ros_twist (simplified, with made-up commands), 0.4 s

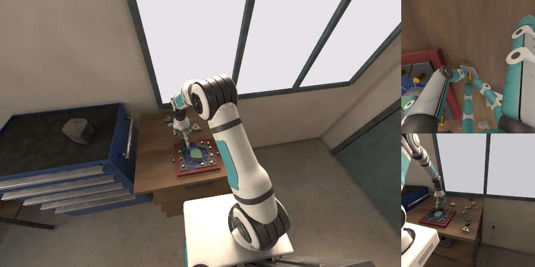R 618 196 46, -1 0 -100, 50 -87 0, 20, tips 0 -18 146, 112 -36 130, 11 15 147, -10 15 146, -112 -36 129. Base. Camera 18 177 804, 61 -10 -79, -16 -99 0

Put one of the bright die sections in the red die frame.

twist: {linear: {x: -0.001, y: 0.000, z: -0.011}, angular: {x: 0.00, y: 0.00, z: 0.00}}
gripper: {position: 0.019}
thumb: {thumb_x: 0.000, thumb_y: 0.000, thumb_z: 0.000}
index: {index_x: 0.000, index_y: 0.000, index_z: 0.000}
middle: {middle_x: 0.000, middle_y: 0.000, middle_z: 0.000}
ring: {ring_x: 0.000, ring_y: 0.000, ring_z: 0.000}
little: {little_x: 0.000, little_y: 0.000, little_z: 0.000}
cmd_vel: {linear: {x: 0.000, y: 0.000}, angular: {z: 0.000}}
